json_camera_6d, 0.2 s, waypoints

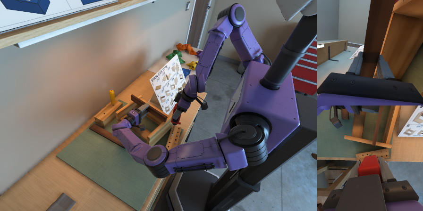R 89 38 842, -33 62 71, 29 -65 70, 46. L -69 17 974, 62 -51 59, -9 71 70, 39. Base. Camera 874, 9 -71 -70
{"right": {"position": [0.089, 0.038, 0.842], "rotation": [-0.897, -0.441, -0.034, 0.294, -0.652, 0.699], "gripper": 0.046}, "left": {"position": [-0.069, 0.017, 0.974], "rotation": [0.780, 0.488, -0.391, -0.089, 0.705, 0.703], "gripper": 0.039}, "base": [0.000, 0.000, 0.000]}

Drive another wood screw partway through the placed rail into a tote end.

{"right": {"position": [0.090, 0.037, 0.841], "rotation": [-0.897, -0.441, -0.035, 0.294, -0.652, 0.699], "gripper": 0.036}, "left": {"position": [-0.069, 0.017, 0.974], "rotation": [0.781, 0.488, -0.390, -0.090, 0.706, 0.703], "gripper": 0.000}, "base": [0.000, 0.000, 0.000]}
